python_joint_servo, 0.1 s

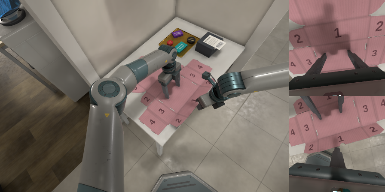R joints 93 37 -111 118 -106 64 -111, 549 -133 853, 14 12 -98, 28 -96 -8, 0. L joints 86 3 -109 54 -69 72 -93, 691 -30 817, -15 -13 -98, 65 -76 0, 90. Torso joints 699. Base. Camera 288 115 1539, 48 2 -88, -14 -99 -10
right.servo_j([1.617, 0.644, -1.942, 2.055, -1.843, 1.115, -1.937])
right.gripper.move(0.000)
left.servo_j([1.499, 0.054, -1.908, 0.942, -1.210, 1.255, -1.624])
left.gripper.move(0.090)
torso.move(0.699)
base.move(0.000, 0.000, 0.000)

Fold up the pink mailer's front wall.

right.servo_j([1.598, 0.695, -1.905, 2.104, -1.984, 1.031, -1.882])
left.servo_j([1.485, 0.051, -1.909, 0.931, -1.210, 1.248, -1.632])
